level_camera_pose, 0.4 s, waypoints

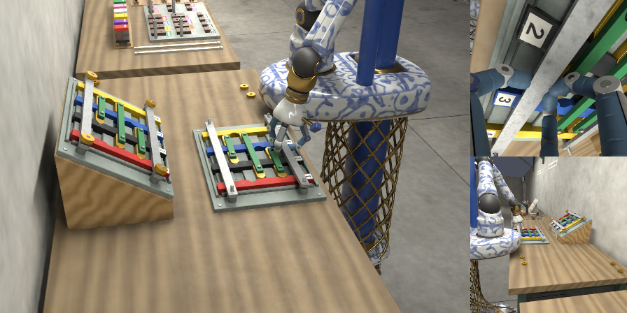R 118 749 1317, -24 97 -3, -96 -24 -17, 12, tips 0 -28 131, 6 4 131, -4 4 131. Base. Camera 784, 0 51 86, 100 0 0
R529687579476597497404476483012t500500500i500500500m500500500 B500500500

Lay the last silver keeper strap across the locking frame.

R529688580472596496406472483011t500514494i483490483m517489482
